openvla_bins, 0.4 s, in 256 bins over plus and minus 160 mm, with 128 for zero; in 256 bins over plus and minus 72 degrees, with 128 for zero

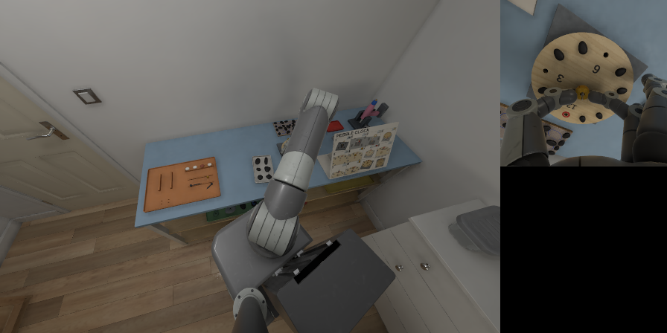R 313 -129 1136, 0 56 83, -77 53 -36, 17, tips 0 -23 158, 30 105 171, 0 17 160, -30 106 171. Base. Head -34 57. Camera 939, 0 -55 -83

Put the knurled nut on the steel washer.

128 127 129 128 162 179 3 128 128 128 128 129 127 128 129 129 128 129 127 128 128 128 128 128
